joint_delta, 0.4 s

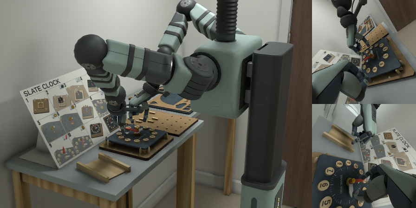R joints 118 23 42 128 21 27 -44, 407 -40 97, -1 -1 -100, 73 68 -1, 21, tips 13 16 105, 13 63 106, 6 36 62, -8 34 55. L joints 120 43 36 131 13 13 -80, 394 99 107, 3 -3 -100, -49 87 -5, 0, tips 18 -37 67, 15 -40 104, 5 -36 62, -8 -34 55. Torso joints 769. Base. Camera -424 1337 741, 45 -83 -34, -88 -48 0

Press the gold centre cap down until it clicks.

R542677415518455429322526t500481500i499518500m500500501r500500500 L521500491461518412471500t500500500i500500500m500500500r500500500 B500500500
